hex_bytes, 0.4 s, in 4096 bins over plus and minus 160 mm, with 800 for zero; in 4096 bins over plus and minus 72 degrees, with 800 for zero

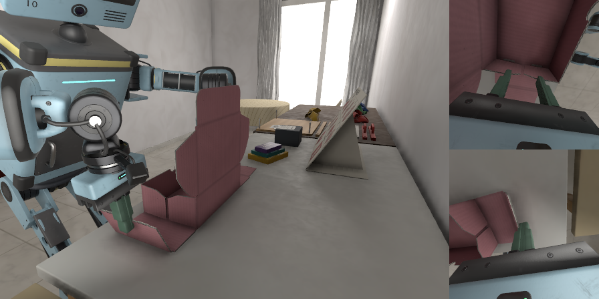R -181 265 400, 5 99 12, -46 13 -88, 0. L -27 247 726, 0 100 0, -88 0 48, 52. Base. Camera 331, 0 30 96, 100 0 0

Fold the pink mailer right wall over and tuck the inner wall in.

7FA69973984C7F8802FFF80080080080080080080A800800800
